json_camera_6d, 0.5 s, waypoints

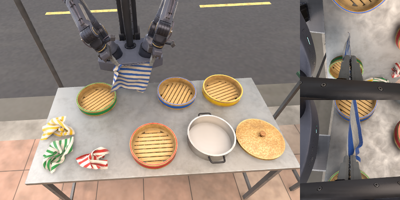R -196 -214 1167, 49 51 71, 22 71 -66, 2. L 7 -220 1192, -28 67 69, 11 74 -66, 2. Base. Camera 1796, -2 -65 -76
{"right": {"position": [-0.196, -0.214, 1.167], "rotation": [0.844, -0.482, -0.237, 0.222, 0.715, -0.663], "gripper": 0.002}, "left": {"position": [0.007, -0.220, 1.192], "rotation": [0.954, 0.104, 0.280, 0.114, 0.739, -0.664], "gripper": 0.002}, "base": [0.000, 0.000, 0.000]}

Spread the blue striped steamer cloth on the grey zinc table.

{"right": {"position": [-0.197, -0.221, 1.180], "rotation": [0.851, -0.392, -0.348, 0.081, 0.755, -0.651], "gripper": 0.000}, "left": {"position": [0.010, -0.237, 1.187], "rotation": [0.980, 0.051, 0.193, 0.090, 0.752, -0.653], "gripper": 0.000}, "base": [0.000, 0.000, 0.000]}
